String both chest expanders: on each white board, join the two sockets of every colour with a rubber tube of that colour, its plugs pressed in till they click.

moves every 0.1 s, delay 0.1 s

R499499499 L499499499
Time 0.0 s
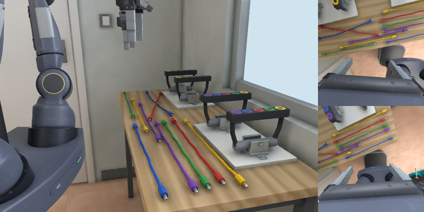C517 R484507420500600500492500400110e432466365 L469518514500600500493500400110e396465485

R500499486 L504499490
R501499465 L513499476
R502499449 L519499465
R502500447 L520499463
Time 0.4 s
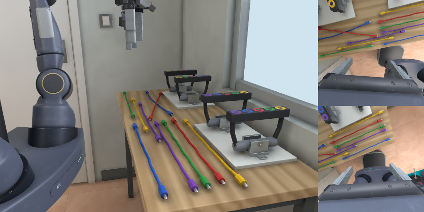C517 R485507411500600500492500400110e430465361 L473518508500600500493500400110e397465486

R502500447 L520499464
R502499448 L520499465
R502499448 L521499464
R502499449 L521500464
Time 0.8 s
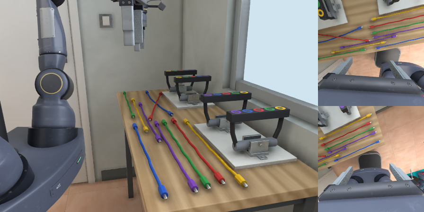C517 R486507389500600500492500400110e422464348 L482518492500600500493500400110e403465488

R502499448 L520500464
R502499447 L520499464
R501500448 L520499464
R502500448 L521499464
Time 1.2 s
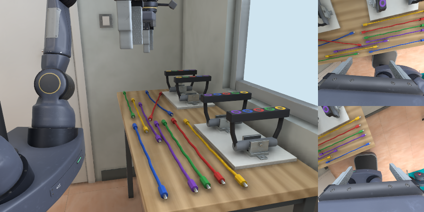C517 R487507366500600500492500400110e416464340 L491518477500600500493500400110e413465490

R501499461 L515500473
R500499482 L506500488
hold
hold
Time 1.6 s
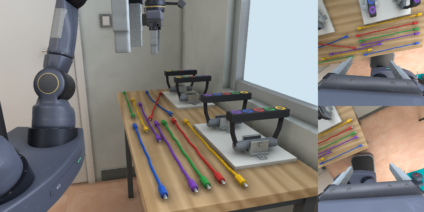C517 R488507353500600500493500400110e413464337 L496518468500600500493500400110e422466490

hold
L499499500
hold
R498499500 L498498500
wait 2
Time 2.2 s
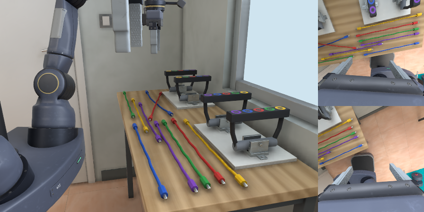C517 R488507354500600500492500400110e413464337 L496518468500600500493500400110e421466490

hold
B500501501
R499499500 B502507504
B504518511
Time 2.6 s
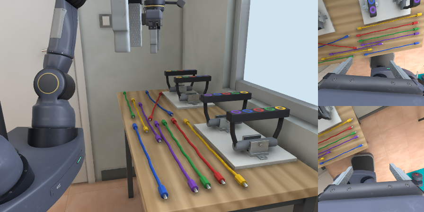C517 R488507354500600500493500400110e413464337 L496517469500600500493500400110e421466490

R500499503500500500500 B506530518
B509542525
B511551531
B511557534
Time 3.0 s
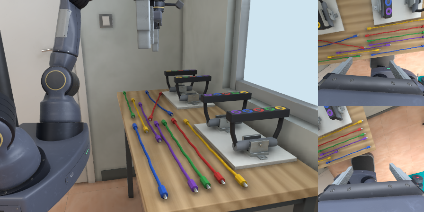C517 R495506374500600500498500400110e420464350 L497517489500600500499500400110e421466503

B512563538
B512563539
B512562538
B512561537
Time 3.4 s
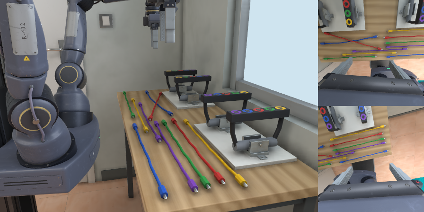C517 R505507412500600500510500400110e433464379 L494518527500600500510500401110e417466531

B511555533
B509546528
B508538523
B506526517
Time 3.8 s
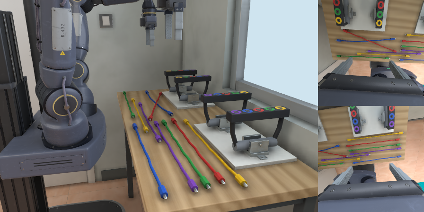C517 R510506446500600500519500402110e442464407 L488518559500600500519500402110e411466557

B503514509
hold
hold
hold
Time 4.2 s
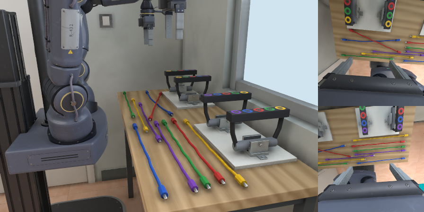C517 R511506453500600500521500402110e444464416 L486517565500600500522500402110e408466565

hold
hold
hold
hold
hold
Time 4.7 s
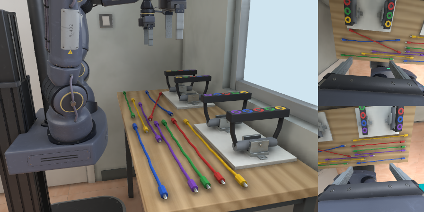C517 R511506453500600500521500402110e444464416 L486518565500600500522500402110e408466564

R499495500e500496500 L499495500e500496500
R499488500e500489500 L499488500e501489500
R499481500e501482500 L499481499e501482500
R499476499e501479501 L499476499e501479500
R499474499e501478501 L499474499e501479500
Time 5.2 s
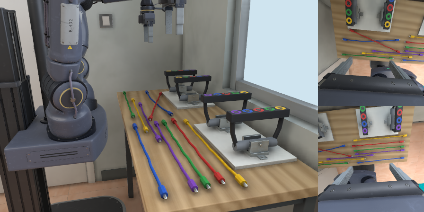C517 R511502453500600500521500402110e444460416 L486513565500600500522500402110e408462564

R499475500e501479501 L499476500e501479500
R499478500e501479500 L499478500e501479500
R499480499e500479500 L499479500e501480500
R499480499e500479500 L499479499e501480500
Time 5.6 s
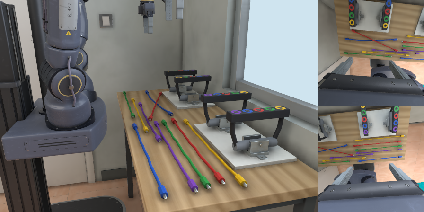C517 R511491453500600500521500402110e445451416 L486502566500600500522500402110e409453564

R499478500e500479500 L499478499e500479500
R499479500e500479500 L499479499e500479500
R499484499e499479500 L499484500e500479500
R499491499e499485499 L499491500e500485500
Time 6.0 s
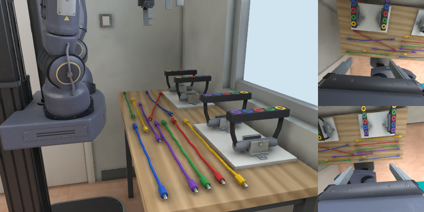C517 R511483453500600500521500402110e445442416 L486494565500600500522500402110e409444564

hold
hold
hold
hold
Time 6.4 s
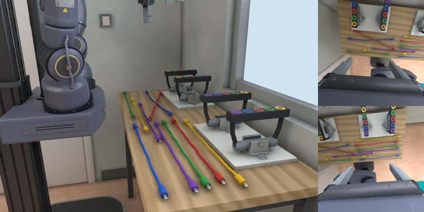C517 R511481453500600500521500402110e444438415 L486492565500600500522500402110e408440564

R496516500498493501460 L497514497498508501460
R495533500496487503460 L496529494496515502460
R494542501495484503460 L496537492495519502460
R494543501495483503460 L496538492496519502460
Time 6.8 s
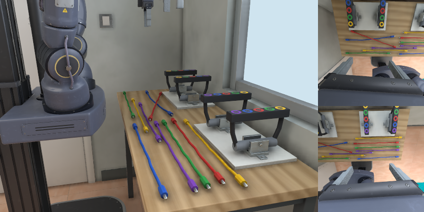C517 R510485453499600498528498404109e444438415 L486496565499600498514498401107e409440565

R492544501495483503460 L494539491497519502460
R492544501494483503467 L494539490498519501469
R491545501494483503500 L494540489499519501500
R491548502495482503500 L493542489500519501500
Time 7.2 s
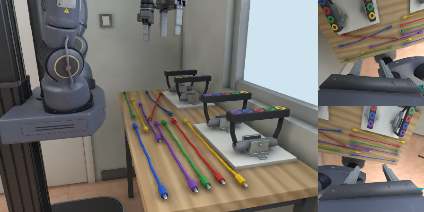C517 R508507454495599488553492416062e447438417 L484515561494600493483492402042e411441566

R491548502495482503500 L494542489500519500500
R490548502494482503500 L493542489501519500500
R490547502494482504500 L493542489503519501500
R491546502495482504500 L494541489504519501500
